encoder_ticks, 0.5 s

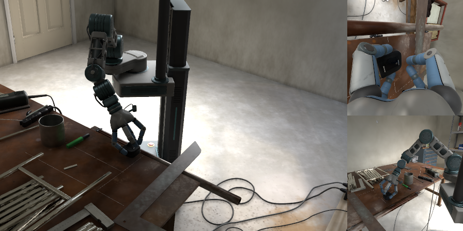R joints -42 -36 44 104 -34 6 -1, 103 616 83, -47 46 -75, 11 88 47, 52, tips 0 -55 156, 17 0 148, 0 17 148, -53 0 157. Torso joints 535. Camera 235 1926 1002, -18 -84 -50, -98 17 7
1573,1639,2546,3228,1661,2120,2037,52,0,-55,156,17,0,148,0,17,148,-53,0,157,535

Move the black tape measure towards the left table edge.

1452,1670,2566,3140,1795,2079,2254,38,0,-28,150,16,0,147,0,16,147,-11,0,143,535
